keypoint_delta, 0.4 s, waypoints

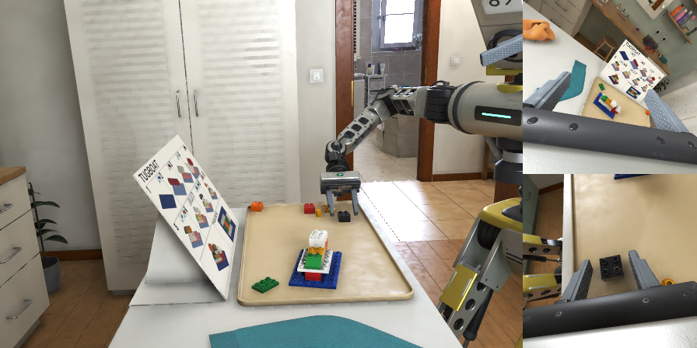R 207 431 1174, -2 61 -79, -100 1 3, 54. L 355 48 660, -93 36 7, -9 -42 90, 110. Base. Camera 1263, -1 26 97, 100 5 0

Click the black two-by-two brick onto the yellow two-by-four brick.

R500505500500500500500500500 L500500500 B500500500
